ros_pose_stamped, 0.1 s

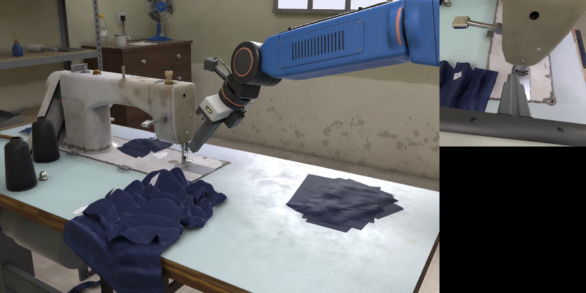R 65 -945 834, -6 -65 -76, -100 7 2, 0. Camera 888 -320 1165, -79 -53 -31, -56 83 0
pose: {position: {x: 0.0646, y: -0.9449, z: 0.8337}, orientation: {x: 0.643, y: -0.683, z: 0.231, w: 0.257}}
gripper: {position: 0.0000}

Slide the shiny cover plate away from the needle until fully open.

pose: {position: {x: 0.0398, y: -0.9510, z: 0.8015}, orientation: {x: 0.667, y: -0.674, z: 0.220, w: 0.230}}
